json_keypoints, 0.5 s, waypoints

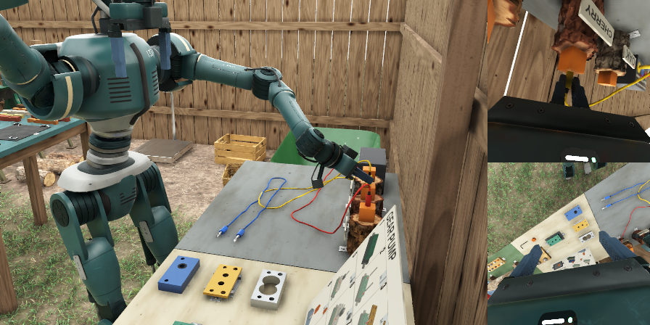R 372 -198 501, 0 0 -100, 0 100 0, 110. L 683 300 158, 55 62 -57, -75 66 0, 13. Base. Camera 1039 -828 626, -53 78 -35, 83 56 -1
{"right": {"points": [372.2, -198.3, 621.2, 372.2, -263.3, 501.1, 372.1, -133.3, 501.2]}, "left": {"points": [617.0, 226.6, 226.1, 670.7, 311.3, 158.2, 695.1, 289.6, 158.3]}, "base": [0.0, 0.0, 0.000]}

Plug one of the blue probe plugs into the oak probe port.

{"right": {"points": [371.3, -198.0, 620.7, 371.3, -263.0, 500.7, 371.3, -133.0, 500.7]}, "left": {"points": [616.3, 226.6, 227.7, 656.7, 322.3, 159.1, 706.4, 278.7, 159.4]}, "base": [0.4, 0.2, -0.001]}
